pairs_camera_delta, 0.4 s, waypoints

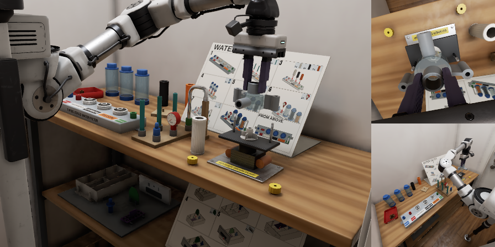R 162 -87 820, -5 95 31, -76 -23 61, 29. Base. Camera 365, 5 -95 -31

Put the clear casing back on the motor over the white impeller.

position x=+0 y=+26 z=+11 rotation rx=+0.0 ry=+0.5 rz=+0.2 grip=-11 | base forward=+0 left=+0 turn_left=+0.0
